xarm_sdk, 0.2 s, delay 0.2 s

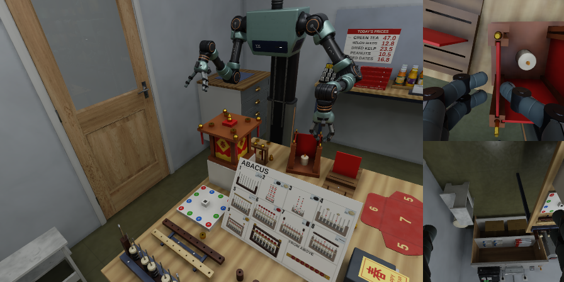R 541 -238 378, 56 0 -83, 0 100 0, 126, tips 0 -75 146, 12 74 147, -12 74 147. L 410 449 183, -3 7 -100, 24 -97 -8, 13, tips 0 16 145, 12 -15 146, -12 -14 146. Base. Camera 1465 702 795, -63 -58 -52, -64 76 -8
right.set_servo_cartesian([541.2, -238.5, 378.3, -179.9, 34.4, 180.0])
right.set_gripper_position(850)
right.move_thumb(0.0, -74.9, 145.6)
right.move_index(11.5, 73.7, 146.7)
right.move_middle(-11.5, 73.7, 146.7)
left.set_servo_cartesian([409.9, 448.9, 183.1, -175.7, 0.7, 14.1])
left.set_gripper_position(91)
left.move_thumb(0.0, 16.0, 145.0)
left.move_index(11.5, -14.7, 146.2)
left.move_middle(-11.5, -14.5, 146.3)
base.move(0.0, 0.0, 0.0)

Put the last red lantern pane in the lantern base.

right.set_servo_cartesian([541.2, -238.1, 378.3, -179.8, 34.4, 180.0])
right.move_index(11.5, 73.6, 146.8)
right.move_middle(-11.5, 73.6, 146.8)
left.set_servo_cartesian([416.8, 495.5, 191.8, -178.1, 4.2, -22.2])
left.set_gripper_position(99)
left.move_thumb(0.0, 16.7, 144.7)
left.move_index(11.5, -15.4, 146.1)
left.move_middle(-11.5, -15.2, 146.2)
base.move(0.2, -0.2, 0.0)
